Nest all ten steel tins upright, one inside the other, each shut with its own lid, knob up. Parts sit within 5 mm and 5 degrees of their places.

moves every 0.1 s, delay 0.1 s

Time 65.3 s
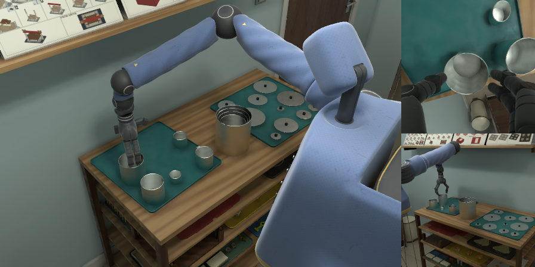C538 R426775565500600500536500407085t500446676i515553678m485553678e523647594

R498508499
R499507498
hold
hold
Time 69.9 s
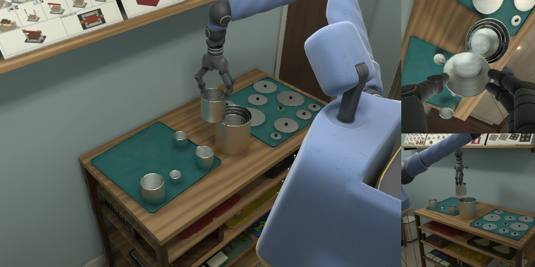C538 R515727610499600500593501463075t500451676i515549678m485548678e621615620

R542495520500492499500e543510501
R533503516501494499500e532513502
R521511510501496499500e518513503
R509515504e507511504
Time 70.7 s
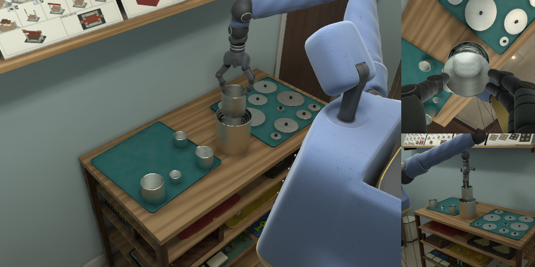C538 R535731620500600500597500476075t500451676i515549678m485548678e641622622

hold
R500505498
R500513497
R500522497
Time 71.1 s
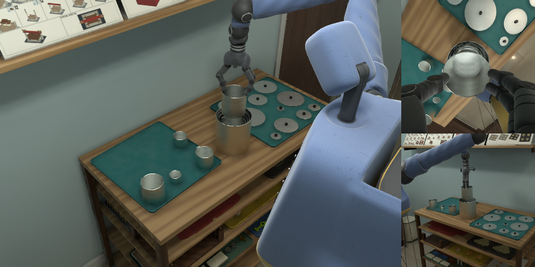C538 R535732620500600500597500476075t500451676i515549678m485548678e641622622

R500526498
R500526498e497512505
R500523498e497510504
R500521498e497511505
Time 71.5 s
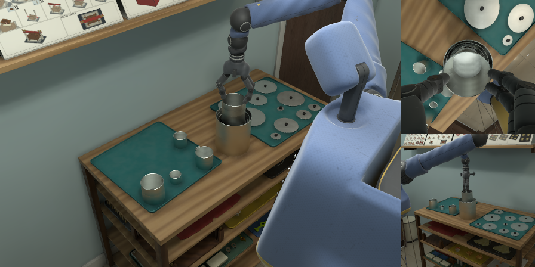C538 R535743619500600500597500476075t500451676i515549678m485548678e639627624

R501522498e498515506
R500527498e499526510
R500532498e499531511
R500533499
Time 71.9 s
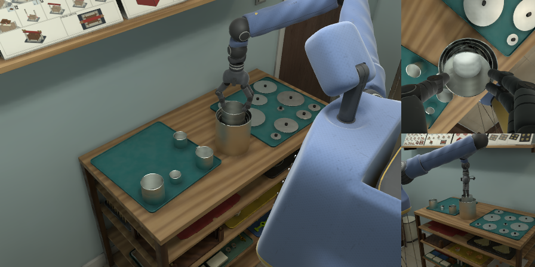C538 R535754619500600500597500476075t500451676i515549678m485548678e637633627

R501531499e499527508
R501523499e501527507
R501516500e502520505
R501507500
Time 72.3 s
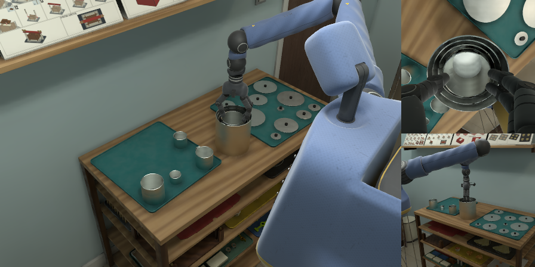C538 R535767619500600500597500476075t500451676i515549678m485548678e635643630

hold
R500498498
hold
hold
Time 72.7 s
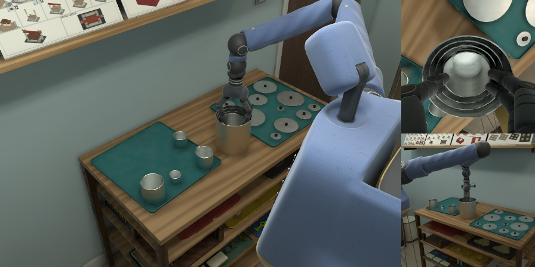C538 R536770620500600500597500476075t500451676i515549678m485548678e635645631

Rt500526495i500480497m500480497
Rt500510499i500493499m500493499
Rt500498500i500501500m500502500
Rt500496500i500503500m500503500
hold
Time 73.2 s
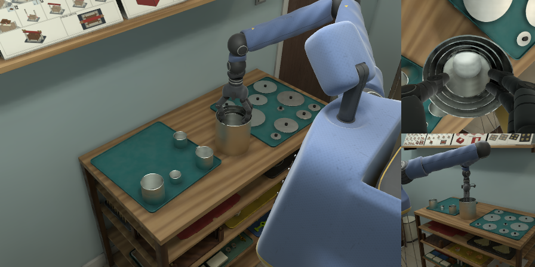C538 R535770620500600500597500476076t500450677i515549678m485548678e635645631

Rm500504500
Rt500499500m500504500
Rm500504500
R501496498m500504500
R501493498m500505500
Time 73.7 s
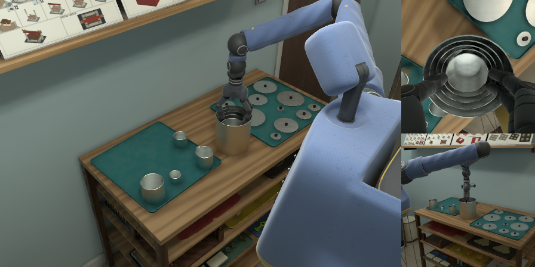C538 R535769620500600500597500476081t500447676i515550678m485550678e635645631

R500489499
R500487499
R500490498m500499500
Rm500498500
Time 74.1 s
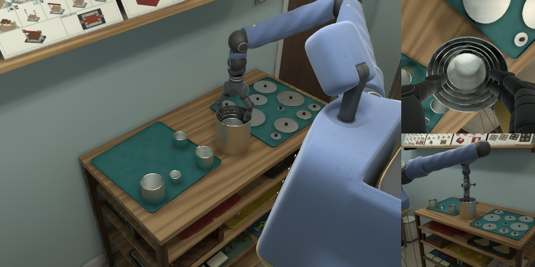C538 R536765620500600500597500476083t500447676i515551678m485554678e636644630

Rm500497500
Rm500498500
R500497499t500504500i500496500m500496500
R500489498i500497500m500498500
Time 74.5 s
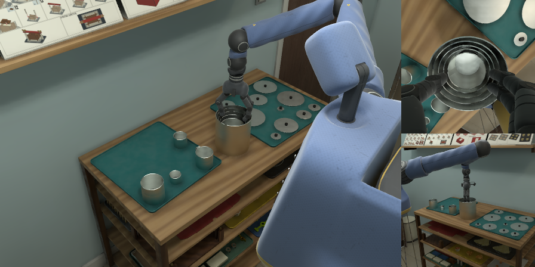C538 R536765620500600500597500476082t500447677i515551678m485552678e636644630

R497481496t500512499i500491499m500491499
R488479486500499500500t500503500i500497500m500497500
R476483475500497500500t500499500i500501500m500499500e474486499
R464490463500496500500i500503500e458485499
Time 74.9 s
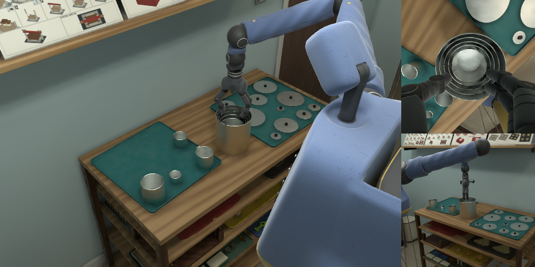C538 R532759616500600500597500477068t500455676i515545678m485546678e635642630

R455495456500495500500e446487498
R453500452500493500500e441491497
R453503451500492500500e439493495
R454504452499492500500e440496493
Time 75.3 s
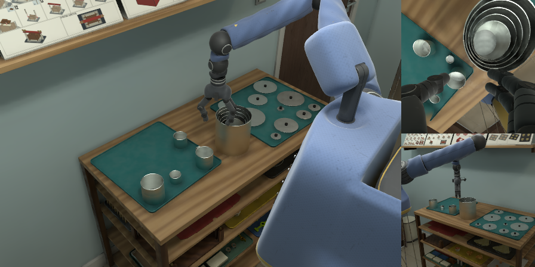C538 R513758599500600501599500486074t500451676i515548678m485547678e613635629

R455505452499492501500e441498490
R454505453500492501500e440500487
R454507452500492501500e439502484
R453507452499492501500e441504482
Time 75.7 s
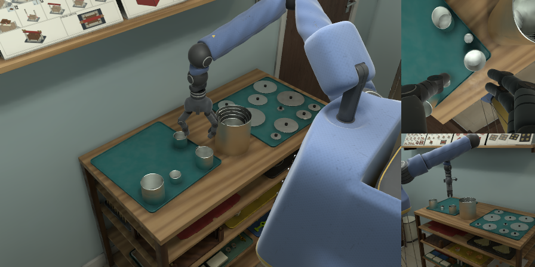C538 R493760580500600501600500497074t500451676i515548678m485547678e585632624

R454508453499492501500e443505480
R454509453500492501500
R454510453500492501500
R455511454500493501500
